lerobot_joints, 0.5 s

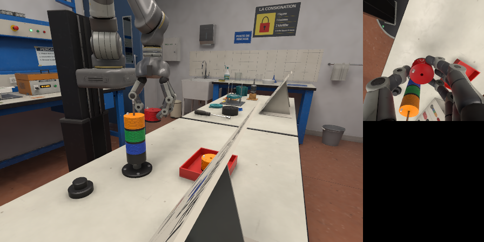R joints 68 19 32 132 -29 38 -41, 365 -244 1028, 0 -1 -100, 98 17 0, 59, tips 0 -43 176, 30 13 179, 0 39 178, -30 22 178. Torso joints 873. Base. Camera 589 -864 1191, -19 94 -29, 98 20 1
{"j1.pos": 67.6, "j2.pos": 19.3, "j3.pos": 31.9, "j4.pos": 131.6, "j5.pos": -29.3, "j6.pos": 38.3, "j7.pos": -40.6, "grip.pos": 39, "thumb_x.pos": 0.0, "thumb_y.pos": -43.3, "thumb_z.pos": 176.0, "index_x.pos": 30.3, "index_y.pos": 12.9, "index_z.pos": 179.3, "middle_x.pos": 0.0, "middle_y.pos": 38.6, "middle_z.pos": 177.9, "ring_x.pos": -30.3, "ring_y.pos": 21.8, "ring_z.pos": 178.1, "t1.pos": 873.2, "forward.pos": 0.0, "left.pos": 0.0, "turn_left.pos": 0.0}

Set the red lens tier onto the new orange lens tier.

{"j1.pos": 80.0, "j2.pos": 14.3, "j3.pos": 36.2, "j4.pos": 119.9, "j5.pos": -26.5, "j6.pos": 57.2, "j7.pos": -63.6, "grip.pos": 25, "thumb_x.pos": 0.0, "thumb_y.pos": -32.2, "thumb_z.pos": 174.1, "index_x.pos": 30.3, "index_y.pos": 7.6, "index_z.pos": 176.6, "middle_x.pos": 0.0, "middle_y.pos": 35.1, "middle_z.pos": 177.9, "ring_x.pos": -30.3, "ring_y.pos": 16.3, "ring_z.pos": 176.7, "t1.pos": 872.3, "forward.pos": 0.0, "left.pos": 0.0, "turn_left.pos": 0.0}
